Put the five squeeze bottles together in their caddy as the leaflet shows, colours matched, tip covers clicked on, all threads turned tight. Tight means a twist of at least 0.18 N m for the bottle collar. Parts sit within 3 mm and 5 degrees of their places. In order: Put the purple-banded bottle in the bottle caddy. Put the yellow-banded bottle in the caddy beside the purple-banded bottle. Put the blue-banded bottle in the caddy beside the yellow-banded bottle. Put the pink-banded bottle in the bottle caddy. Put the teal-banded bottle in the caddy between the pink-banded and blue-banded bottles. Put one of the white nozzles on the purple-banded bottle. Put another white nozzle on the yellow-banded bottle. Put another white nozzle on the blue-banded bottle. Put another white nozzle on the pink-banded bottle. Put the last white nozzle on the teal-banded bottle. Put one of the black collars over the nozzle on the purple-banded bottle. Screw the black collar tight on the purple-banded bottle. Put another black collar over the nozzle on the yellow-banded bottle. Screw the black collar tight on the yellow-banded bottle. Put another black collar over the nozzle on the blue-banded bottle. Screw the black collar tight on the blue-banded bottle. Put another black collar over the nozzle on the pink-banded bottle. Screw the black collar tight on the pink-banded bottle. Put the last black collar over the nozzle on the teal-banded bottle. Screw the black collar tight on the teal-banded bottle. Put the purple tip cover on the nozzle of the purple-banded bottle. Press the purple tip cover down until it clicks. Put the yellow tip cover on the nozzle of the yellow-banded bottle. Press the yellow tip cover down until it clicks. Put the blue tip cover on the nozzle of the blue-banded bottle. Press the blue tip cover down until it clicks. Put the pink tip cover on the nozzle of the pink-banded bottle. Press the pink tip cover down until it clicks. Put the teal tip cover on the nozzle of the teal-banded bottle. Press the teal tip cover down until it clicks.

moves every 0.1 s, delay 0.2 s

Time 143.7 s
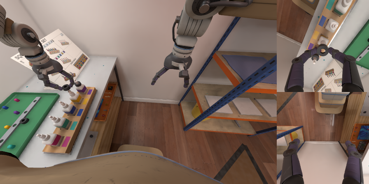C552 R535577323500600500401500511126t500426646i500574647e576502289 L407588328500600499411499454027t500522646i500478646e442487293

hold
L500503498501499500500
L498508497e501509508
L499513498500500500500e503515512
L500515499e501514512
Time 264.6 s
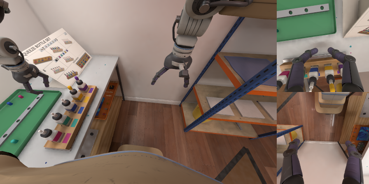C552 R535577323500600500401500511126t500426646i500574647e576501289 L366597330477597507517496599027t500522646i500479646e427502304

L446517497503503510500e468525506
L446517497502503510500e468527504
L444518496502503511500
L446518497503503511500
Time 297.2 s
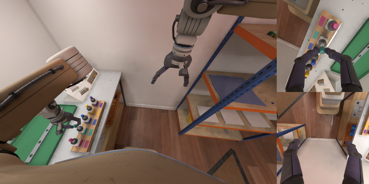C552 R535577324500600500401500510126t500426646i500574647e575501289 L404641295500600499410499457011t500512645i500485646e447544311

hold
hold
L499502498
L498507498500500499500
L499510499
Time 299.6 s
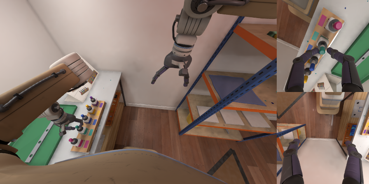C552 R535577324500600500401500510126t500426646i500574647e576501289 L404645295501600499410500457022t500519646i500481647e446548311

L501492498501500500500t500494500i500505500
L501497499t500494500i500506500
Lt500494500i500505500
L501500499500500501500t500494500i500506500
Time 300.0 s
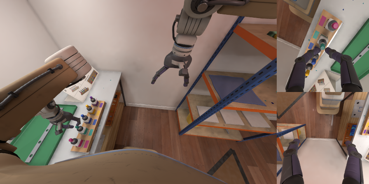C552 R535577324500600500401500511126t500426646i500574647e575501289 L404640296500600500410501457012t500513646i500485647e446544311

L501502498t500494500i500506500
L501505498i500506500
L501507499t500498499i500502499
L501508499t500494497i500508496
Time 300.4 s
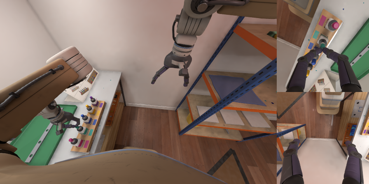C552 R535577324500600500401500511126t500426646i500574647e575501289 L404641296500600500410500457000t500506647i500491647e447544311

L501509498t500492497i500511496
L500508498i500511496
L500508499
hold
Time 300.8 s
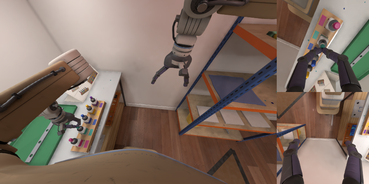C552 R535577325500600500401500511126t500426646i500574647e575502290 L403643296499600501410499457000t500505646i500490647e447546311

hold
hold
L500494498t500495498i500511496
L499500499500500500500t500497498i500509497
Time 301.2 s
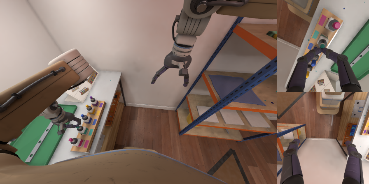C552 R535577325500600500401500511126t500426646i500574647e575502290 L403642296499600500410499457000t500505646i500490647e447546312

R499499499 Lt500501500i500504499
Lt500503500i500501500
Lt500503500
L500500498t500503500
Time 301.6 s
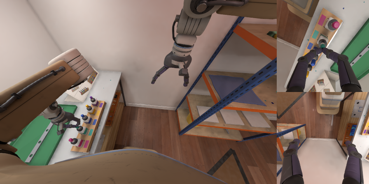C552 R535577325500600500401500511126t500426646i500574647e575502290 L403642296499600500410499457000t500506646i500492647e448546311

hold
Lt500503501
L500498499
L500493499
L500485498t500502501
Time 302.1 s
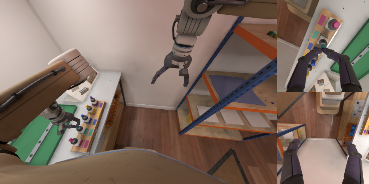C552 R535577324500600500401500510126t500426646i500574647e575502289 L403642296499600500410499457000t500508645i500492647e447546311

L501476498t500499500
L501469498t500505500i500494500e500471502
L501463499t500517500i500482500e500463500
L501462499t500521500i500479500e502462498
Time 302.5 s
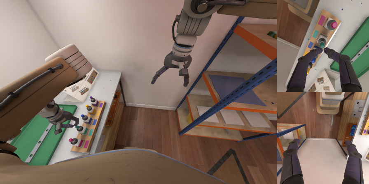C552 R535577324500600500401500511126t500426646i500574647e576502289 L403637296499600500410499457002t500510646i500492647e448542311

L501464499i500483500e501464495
L501469498e499465493
L500477498e501474494
L500485498
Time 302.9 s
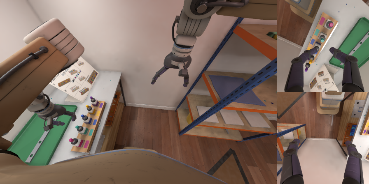C552 R535577324500600500401500511126t500426646i500574647e575502289 L404620296499600501410499457042t500530646i500472647e447522310

L500492499
hold
hold
hold
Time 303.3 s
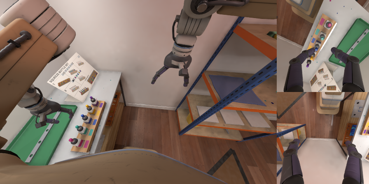C552 R535577324500600500401500511126t500426646i500574647e575502290 L403615296499600500410499457045t500531646i500470647e448518309

hold
hold
hold
hold
